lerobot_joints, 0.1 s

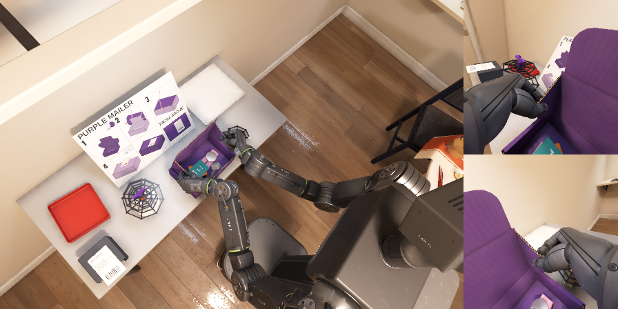R joints 6 -2 -19 94 -47 -53 119, 584 -130 169, 77 30 -57, 37 -93 2, 0, tips 13 34 104, 16 46 106, 4 44 106, -10 39 101, -23 40 92. L joints 17 5 -35 90 -36 -68 121, 593 80 171, 67 -32 -67, -45 -89 -2, 0, tips 12 -35 103, 14 -48 106, 3 -46 105, -10 -39 101, -24 -42 92. Torso joints 878. Base. Camera 382 293 1194, 11 -35 -93, -76 -64 15
{"right_j1.pos": 5.8, "right_j2.pos": -1.7, "right_j3.pos": -19.3, "right_j4.pos": 93.9, "right_j5.pos": -46.5, "right_j6.pos": -53.2, "right_j7.pos": 119.3, "right_grip.pos": 0, "right_thumb_x.pos": 12.7, "right_thumb_y.pos": 33.7, "right_thumb_z.pos": 104.2, "right_index_x.pos": 16.5, "right_index_y.pos": 46.3, "right_index_z.pos": 106.2, "right_middle_x.pos": 3.7, "right_middle_y.pos": 44.3, "right_middle_z.pos": 105.8, "right_ring_x.pos": -9.9, "right_ring_y.pos": 39.0, "right_ring_z.pos": 100.7, "right_little_x.pos": -22.9, "right_little_y.pos": 40.4, "right_little_z.pos": 92.1, "left_j1.pos": 16.8, "left_j2.pos": 4.8, "left_j3.pos": -35.2, "left_j4.pos": 90.0, "left_j5.pos": -35.6, "left_j6.pos": -67.6, "left_j7.pos": 121.3, "left_grip.pos": 0, "left_thumb_x.pos": 11.7, "left_thumb_y.pos": -35.2, "left_thumb_z.pos": 103.5, "left_index_x.pos": 13.5, "left_index_y.pos": -47.8, "left_index_z.pos": 105.6, "left_middle_x.pos": 2.9, "left_middle_y.pos": -45.6, "left_middle_z.pos": 105.0, "left_ring_x.pos": -9.9, "left_ring_y.pos": -39.1, "left_ring_z.pos": 101.4, "left_little_x.pos": -23.5, "left_little_y.pos": -42.2, "left_little_z.pos": 91.8, "t1.pos": 878.1, "forward.pos": 0.0, "left.pos": 0.0, "turn_left.pos": 0.0}

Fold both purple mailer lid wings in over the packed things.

{"right_j1.pos": 3.1, "right_j2.pos": 2.2, "right_j3.pos": -23.4, "right_j4.pos": 93.1, "right_j5.pos": -51.0, "right_j6.pos": -50.5, "right_j7.pos": 129.6, "right_grip.pos": 0, "right_thumb_x.pos": 10.8, "right_thumb_y.pos": 52.0, "right_thumb_z.pos": 96.0, "right_index_x.pos": 16.5, "right_index_y.pos": 30.3, "right_index_z.pos": 99.2, "right_middle_x.pos": 4.0, "right_middle_y.pos": 38.3, "right_middle_z.pos": 103.0, "right_ring_x.pos": -9.9, "right_ring_y.pos": 40.0, "right_ring_z.pos": 100.7, "right_little_x.pos": -22.8, "right_little_y.pos": 41.2, "right_little_z.pos": 92.0, "left_j1.pos": 13.0, "left_j2.pos": 8.4, "left_j3.pos": -39.0, "left_j4.pos": 90.5, "left_j5.pos": -41.5, "left_j6.pos": -62.1, "left_j7.pos": 132.2, "left_grip.pos": 0, "left_thumb_x.pos": 5.9, "left_thumb_y.pos": -50.3, "left_thumb_z.pos": 96.5, "left_index_x.pos": 16.6, "left_index_y.pos": -29.7, "left_index_z.pos": 97.7, "left_middle_x.pos": 3.4, "left_middle_y.pos": -42.3, "left_middle_z.pos": 103.5, "left_ring_x.pos": -9.7, "left_ring_y.pos": -38.1, "left_ring_z.pos": 101.0, "left_little_x.pos": -23.4, "left_little_y.pos": -42.9, "left_little_z.pos": 91.8, "t1.pos": 878.3, "forward.pos": 0.1, "left.pos": -0.1, "turn_left.pos": 0.0}
